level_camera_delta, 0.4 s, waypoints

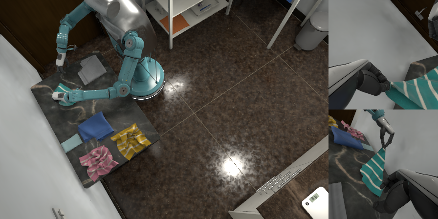R -755 1522 927, -3 100 -7, -42 -8 -91, 37, tips 15 21 125, 21 73 126, 4 73 125. L -750 1476 659, -47 88 3, 88 47 -7, 0, tips 15 -43 124, 21 -49 125, 4 -45 124. Base. Camera 2409, -3 93 37, 100 3 0

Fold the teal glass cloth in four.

R504505495502503499501t500500500i500500500m500500500 L497507484500500500500t505465480i498522487m502511493
